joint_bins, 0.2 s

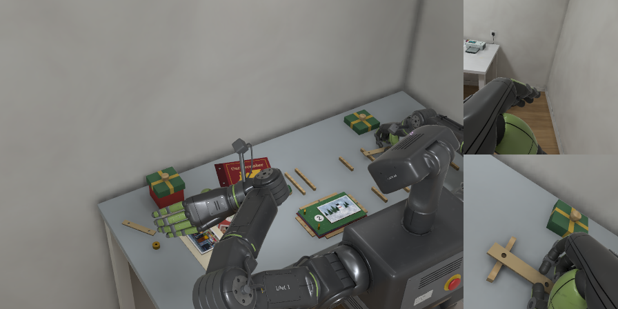R joints 60 57 -66 58 86 -42 -1, 605 -467 806, 3 14 -99, 100 -4 2, 5, tips 18 31 107, 18 60 108, 7 43 64, -10 41 57, -21 41 52. L joints 20 122 18 143 -105 108 -22, 323 418 1215, 73 27 -62, 22 -96 -17, 96, tips 15 12 123, 21 -106 124, 4 -106 125, -13 -107 122, -28 -104 102. Torso joints 380. Base. Camera -649 838 2250, 66 -38 -64, -50 -87 0

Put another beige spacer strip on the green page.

131 130 129 131 126 124 131 0 128 128 128 128 128 128 128 129 127 128 128 128 128 128 128 128 128 128 128 128 128 128 255 128 128 128 128 128 128 128 128 128 128 128 128 128 128 128 128 128 128 128
